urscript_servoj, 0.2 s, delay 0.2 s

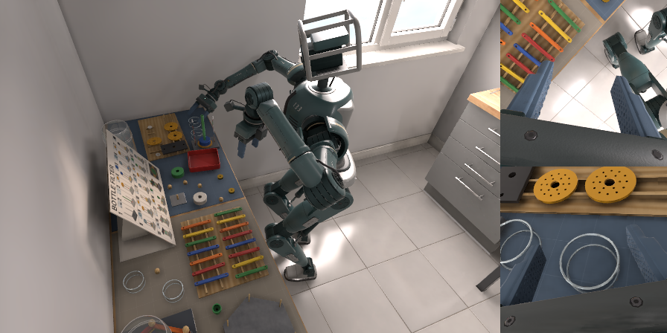R joints 78 67 -101 87 -34 19 -69, 585 -311 51, 65 56 -51, 65 -76 0, 82. L joints 150 72 -106 120 -53 106 14, 303 286 341, 13 -11 -99, -64 -77 0, 59. Torso joints 332. Base. Camera 307 1041 979, -1 -72 -69, -100 0 2
servoj([1.3555, 1.1760, -1.7605, 1.5200, -0.5938, 0.3395, -1.2011]) # right
rq_move(65) # right
servoj([2.6251, 1.2526, -1.8452, 2.0968, -0.9311, 1.8554, 0.2499]) # left
rq_move(118) # left
set_torso([0.332])
set_base([0.000, 0.000, 0.0000])

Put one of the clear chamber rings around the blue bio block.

servoj([1.2062, 1.1372, -1.6597, 1.4556, -0.5194, 0.3321, -1.3335]) # right
rq_move(119) # left
set_base([0.000, 0.000, 0.0001])
